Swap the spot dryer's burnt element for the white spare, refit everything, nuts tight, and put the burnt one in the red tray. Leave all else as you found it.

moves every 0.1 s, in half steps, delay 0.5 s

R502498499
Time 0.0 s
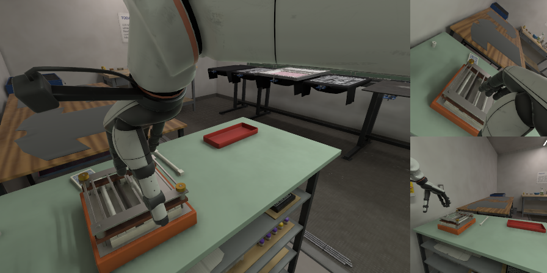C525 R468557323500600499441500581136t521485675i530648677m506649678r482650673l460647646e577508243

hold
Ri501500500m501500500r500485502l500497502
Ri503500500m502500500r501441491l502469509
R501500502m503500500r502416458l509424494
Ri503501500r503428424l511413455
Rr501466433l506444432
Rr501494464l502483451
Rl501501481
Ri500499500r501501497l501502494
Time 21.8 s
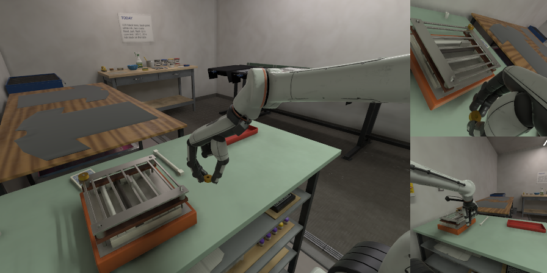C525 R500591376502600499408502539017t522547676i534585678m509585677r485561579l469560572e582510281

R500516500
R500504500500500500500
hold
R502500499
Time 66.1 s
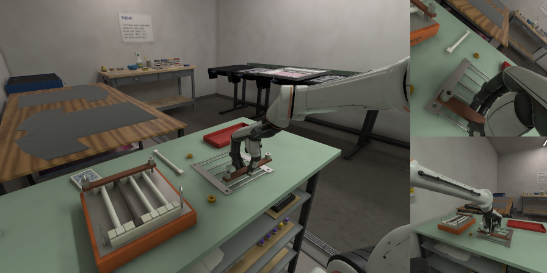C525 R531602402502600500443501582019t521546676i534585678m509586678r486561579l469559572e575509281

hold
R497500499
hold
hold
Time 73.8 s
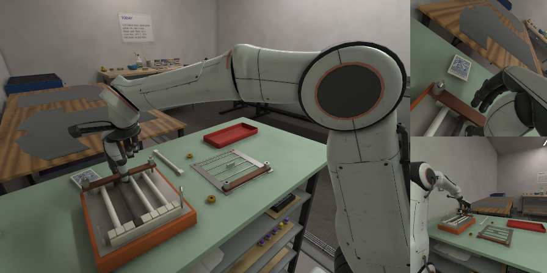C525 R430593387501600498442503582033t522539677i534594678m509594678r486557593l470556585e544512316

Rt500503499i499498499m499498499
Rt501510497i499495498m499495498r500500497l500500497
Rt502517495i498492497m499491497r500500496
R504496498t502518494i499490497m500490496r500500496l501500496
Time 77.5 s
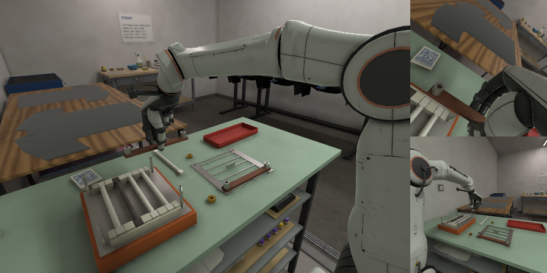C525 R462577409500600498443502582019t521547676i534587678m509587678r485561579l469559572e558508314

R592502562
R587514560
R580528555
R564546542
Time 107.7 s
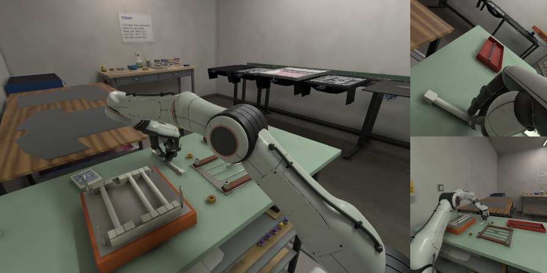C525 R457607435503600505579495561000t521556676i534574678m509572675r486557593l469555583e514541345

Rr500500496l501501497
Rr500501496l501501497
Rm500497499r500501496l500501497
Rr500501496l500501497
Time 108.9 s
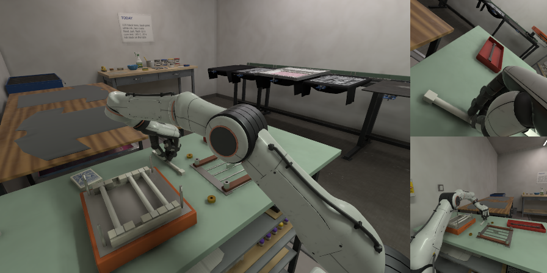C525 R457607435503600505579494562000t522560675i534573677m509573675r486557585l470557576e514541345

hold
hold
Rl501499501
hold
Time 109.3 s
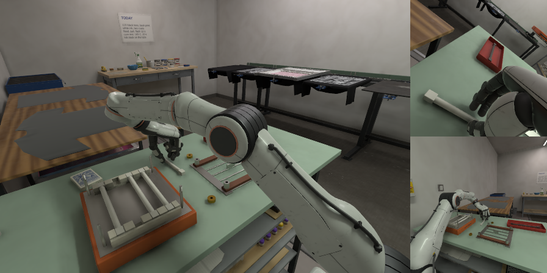C525 R457607435503600505579494562019t521546677i534586678m509587678r486557593l470556581e514541345

hold
R502504499495496504500
R502510499492492508500
R502510499494494507500
R502506499497496503500
R504506498
R504506500
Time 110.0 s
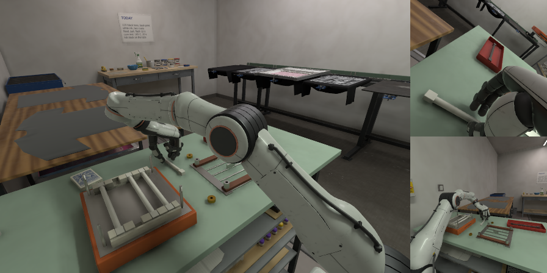C525 R457607435503600504578495562020t522546676i533587678m509587678r486557593l470555585e515540345

hold
R502504499i500501500
hold
hold
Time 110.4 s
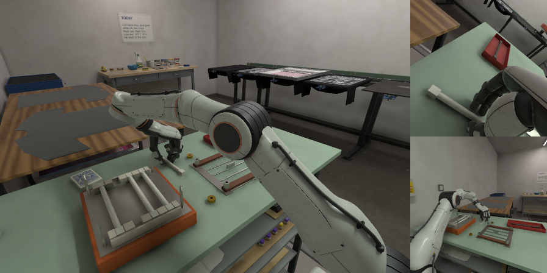C525 R457610435500600500576500565020t521546676i533587678m509587678r486557593l470555585e516539345

Rt500504500i500496500m500496500
hold
Ri500495500m500495500
Rt500505500i500495500m500495500
Rt500505500i500495500m500495500
Rt500506500i500495500m500495500
Rt500503500i500499500m500499500
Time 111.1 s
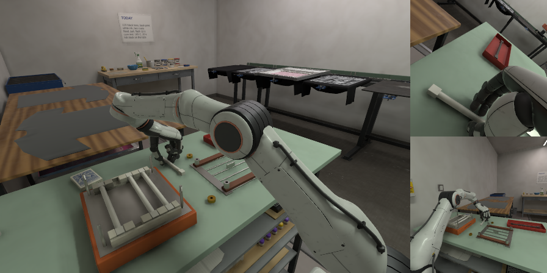C525 R457610435499600500576500565018t521546677i533585678m509585678r486557593l470555585e516539345

Rt501508498i500497499m500498499r500500499l500500499
Rt501514495i499495497m500496497r500500496l500500496
Rt502518494i498493497m499494496l501501496
Rr500500496l501501496
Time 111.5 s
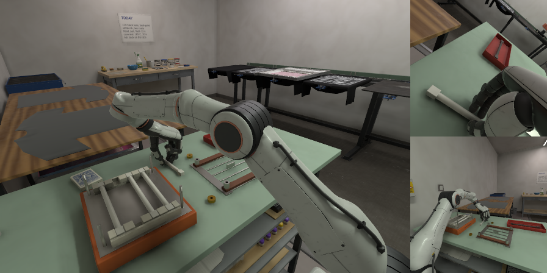C525 R456610435499600500576501565011t521548677i534580678m509580678r486557593l470555585e517539345

Ri498492498m499493497r499500496l501501496
Rr499500496
Rr500501496l500501497
Rr500501496l500501497
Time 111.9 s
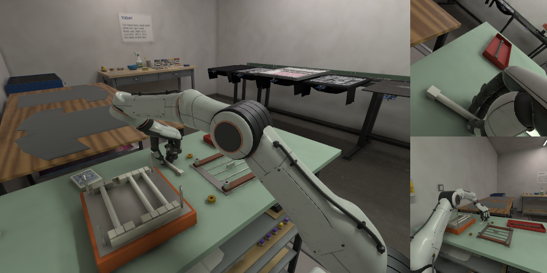C525 R456610435499600500576501565008t521550677i534579678m509579677r486557590l470556581e517539345

hold
Ri499493497r500501496l500501497
hold
hold
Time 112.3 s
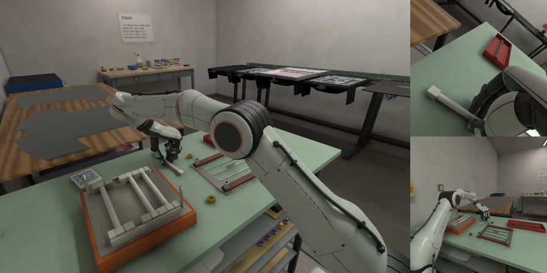C525 R456610435499600500576500565008t521550677i533579678m508579677r486557586l470557577e517539345

R504502500r499502498l500501499
R504498500
R504492500
R504488498
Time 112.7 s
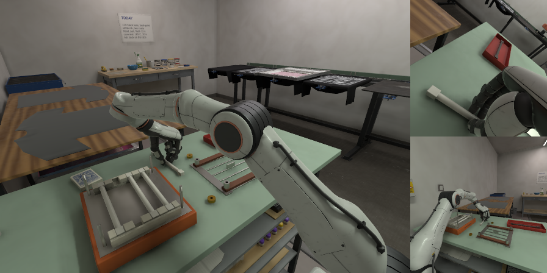C525 R456610435499600500576500565008t521550677i533579678m508579677r486558582l469558574e516539345

R502488499
hold
R502496499
hold
hold
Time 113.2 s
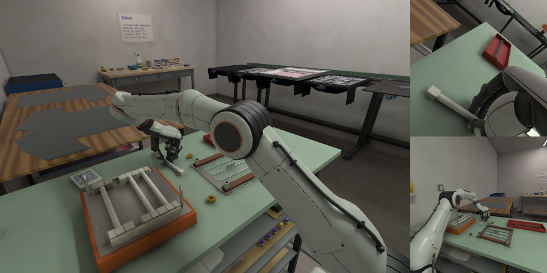C525 R457609435499600500576500565008t521550677i533579678m508579677r486560580l469559573e517539345

hold
R502476499
R504450498
R502418495501496502500
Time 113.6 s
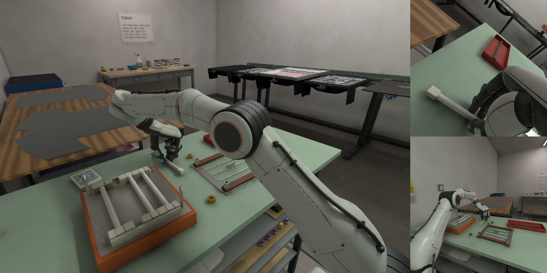C525 R457608435500600500576500565008t521550677i533579678m508579677r486560580l469559573e516539345

R500406491500490500500
R498408481500478500500
R497426473500468500500
R496444467500464500500
R496460467500462500500
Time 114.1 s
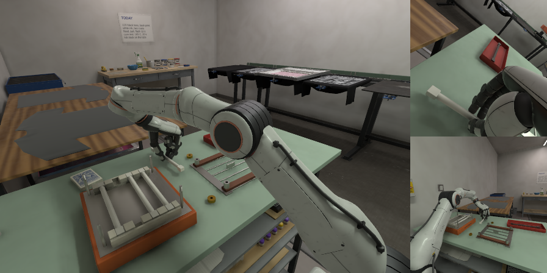C525 R457601435499600500576500565008t521550677i533579678m508579677r486560580l469559573e517537344

R495472467501462502500
R495478467501462502500
R495482467501464502500
R495486467501464502500
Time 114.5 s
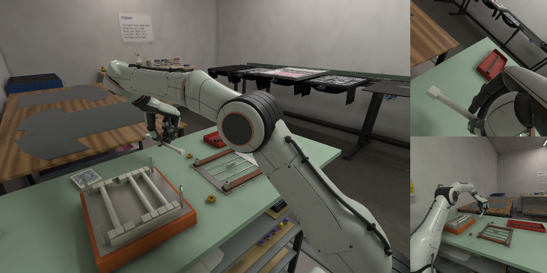C525 R456584430499600501562500578008t521550677i533579678m508579677r486560580l469559573e523529338

R496490467501462502500
R496492467501462502500
R495492469501464502500
R495494469501462502500
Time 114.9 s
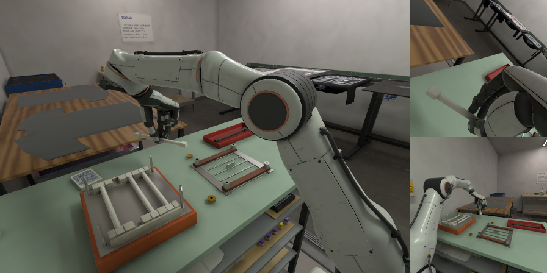C525 R454578423500600500537500593008t521550677i533579678m508579677r486560580l469559573e532520329

R496496467501462502500
R496496467499464503500
R495496467499464503500
R495498469501462502500
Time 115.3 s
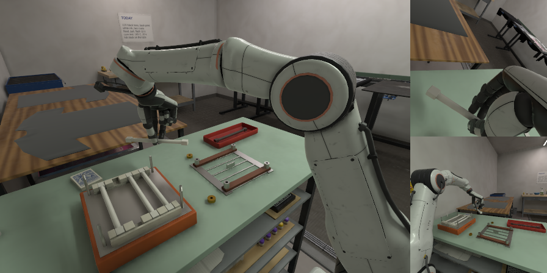C525 R453577417499600500513500599008t521550677i533579678m508579677r486560580l469559573e539515324

R497498468501462502500t501516495m500494498r500501499
R497496468498462501500
R495496469498462501500
R495498469499462503500
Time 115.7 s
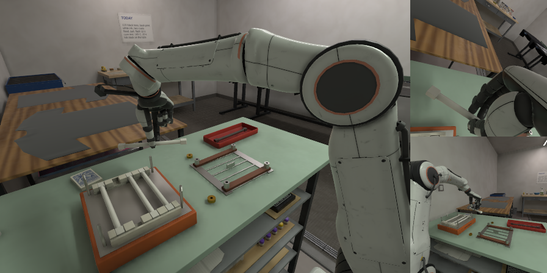C525 R451576409499600500481499598008t521550677i533579678m508579677r486560580l469559573e549511317

R497498468499464503500
R495496469499464503500
R495496467499462503500
R495498467498462501500
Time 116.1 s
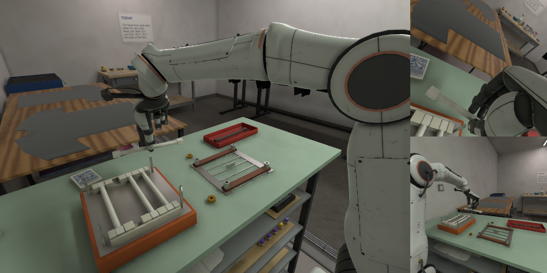C525 R450576402500600501454499589008t521550677i533579678m509579678r486561579l469559572e554509314

R495498469498462501500
R495498469498462501500
R495498469498462501500
R495498467498462501500
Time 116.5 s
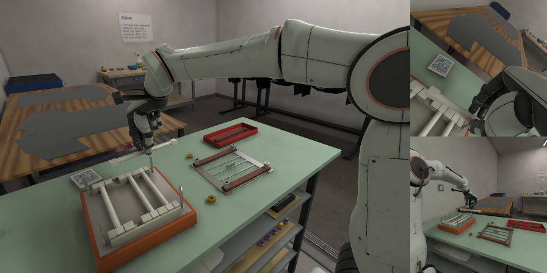C525 R449576396499600501433499575008t521550677i533579678m509579678r486561579l469559572e557508312

R495498467498462501500
R495498469496464502500
R494498470496464502500
R494498470498462501500
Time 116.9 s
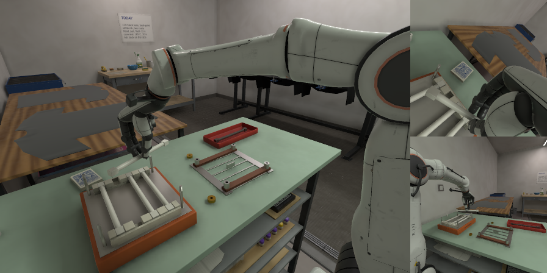C525 R447576389499600501413499549008t521550677i533579678m509579678r486561579l469559572e559508311

R495498467498462501500
R495498467498462501500
R495498469497462499500m500492496
R493500468496462500500
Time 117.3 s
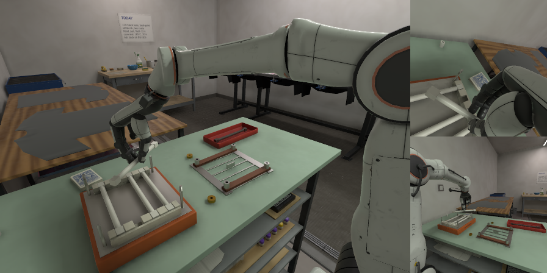C525 R446576382499600500404499526008t521550677i533579678m509579678r486561579l469559572e559508312

R493502468496462500500
R495506467497462499500
R495512467498462501500
R495520467498462501500
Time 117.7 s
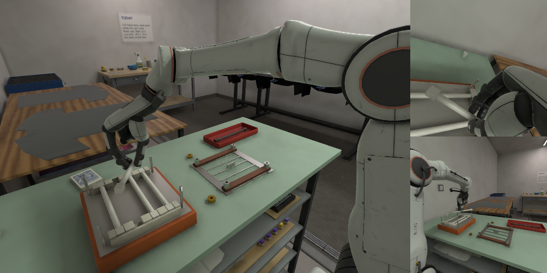C525 R444576376499600501400499498008t521550677i533579678m509579678r486561579l469559572e557508314

R494532472497466499500
R496544476497470499500
R499548483497482499500
R500542491497492499500
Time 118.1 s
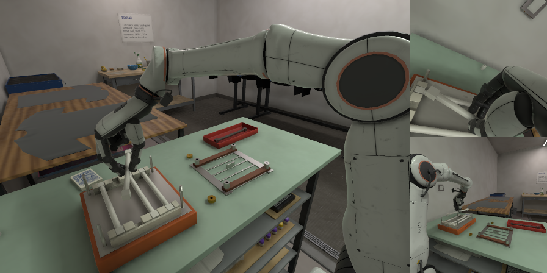C525 R443577369499600500405499470007t521550677i534579678m510579678r486561579l469559572e552510317

R501524497
hold
R504496500
hold
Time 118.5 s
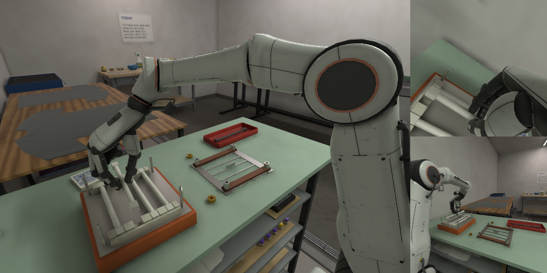C525 R441585362499600499417499445007t521550677i534579678m510579678r486561579l469559572e547512321

hold
Rt503516496
R502498499502500499500
R502496499504504498500
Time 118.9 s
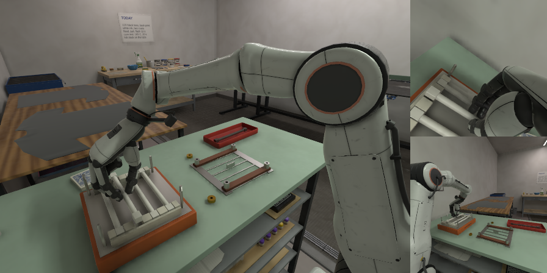C525 R441590361500600498418499443007t521550677i534579678m510579678r486561579l469559572e546512322

R501496497504504498500
hold
hold
hold
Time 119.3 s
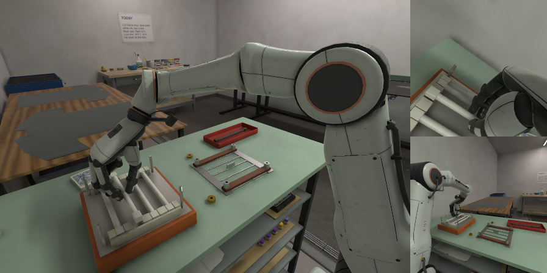C525 R441590362500600498418499443007t521550677i534579678m510579678r486561579l469559572e546512322

R503498501502498499500
R501496502501496497500
hold
R502498499499498498500
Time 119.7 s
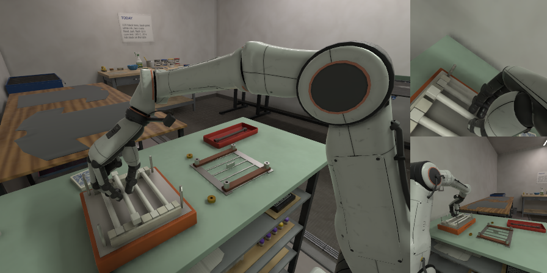C525 R441590361501600500417501445007t522550677i534579678m510579678r486561579l469559572e546512321

hold
hold
R504500500
R504502500
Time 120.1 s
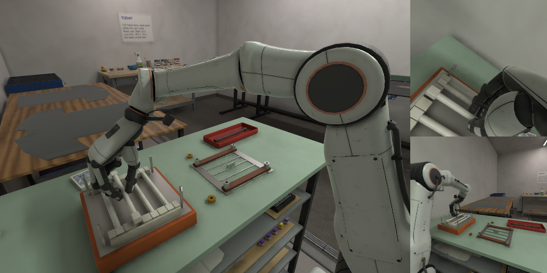C525 R441590362502600501418502443007t522550677i534579678m510579678r486561579l469559572e545512322

R504504500
R503506501
hold
R502502499
hold
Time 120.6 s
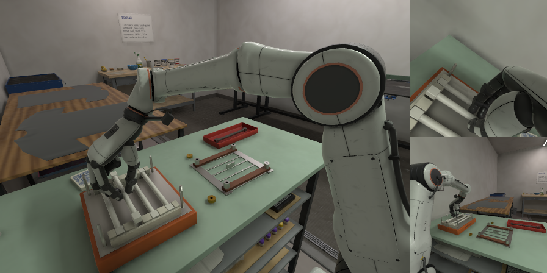C525 R441590362503600501418503443007t522550677i534579678m510579678r486561579l469559572e545513322

R501502497
hold
R501502497
R502500499500500500500
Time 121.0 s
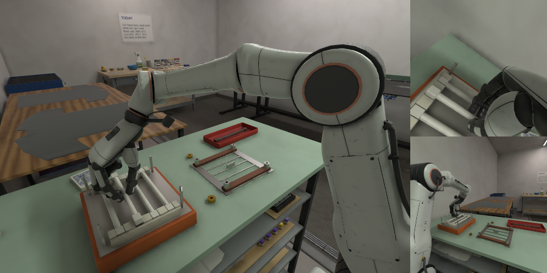C525 R441591362502600501418502443007t522550677i534579678m510579678r486561579l469559572e545513322

R504502498
R504502498
R504500498
R503500501t501516495
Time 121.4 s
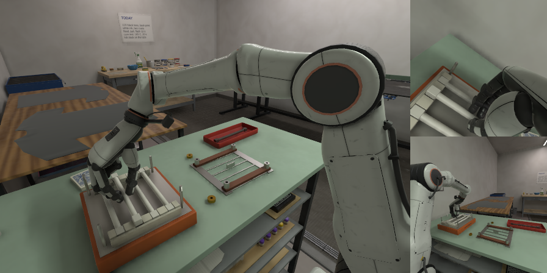C525 R441592362503600501418503443007t522551677i534579678m510579678r486561579l469559572e545513322

R501500502
R501502502
R504504498
hold
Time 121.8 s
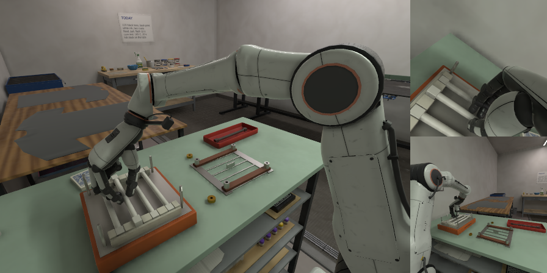C525 R441593361503600501418503443007t522551677i534579678m510579678r486561579l469559572e545513322

hold
hold
hold
R502502499
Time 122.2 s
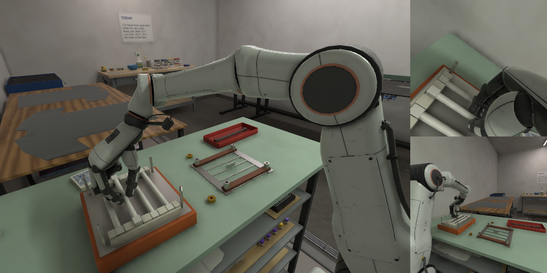C525 R440593362503600501418503443007t522551677i534579678m510579678r486561579l469559572e544513322

R502506499
hold
hold
hold
R504498498t501508497i499497499m499496498
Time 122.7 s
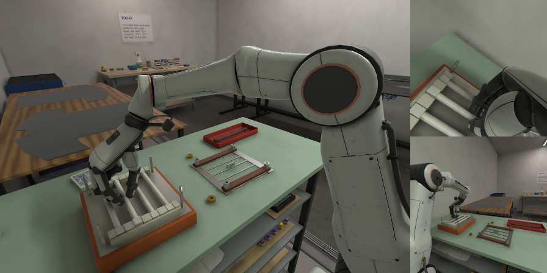C525 R441594362503600501418503443007t522551677i534579678m510579678r486561579l469559572e544513322

Rt500499500i500499500m500499500
R503498501i500501500m500501500
Rt500499500i500502500m500502500
Rt500499500i500503500m500503500
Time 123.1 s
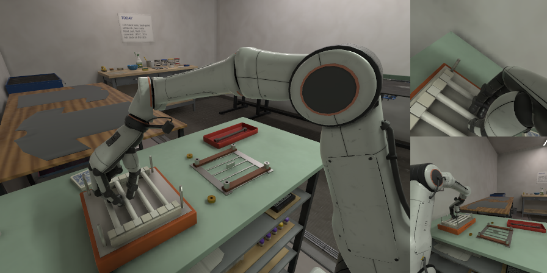C525 R441595362503600501418503443007t522550677i534579678m510579678r486561579l469559572e544513322

Rt500498500i500503500m500503500
Rt500495500i500506500m500506500r500500504l501498503
Rt500497499m500506500r500498505l500498504
Rt500499499m499506500r500497510l501497508
Rm499505501l500499505
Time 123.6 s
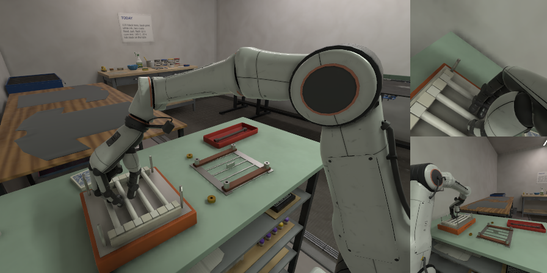C525 R441595362503600501418503443011t522548677i534580678m510580678r486561579l469559572e544513322

Rt500501500r500500505
Rm500504502r500500503l501500502
Rm500504502r500500503l501500502
Rl501500502
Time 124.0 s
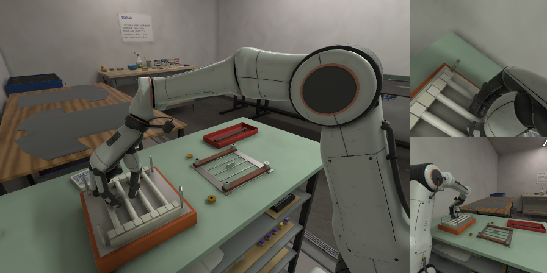C525 R441595362503600501418503443020t521544677i533586678m509585677r486559583l469557576e544513322

Rm500504502r500499502l500500502
R501490497t500494500i500506500m500511501r500499502l500500502
R502474499t500491500i500509500m500516501
R503456501m501515501l501499501
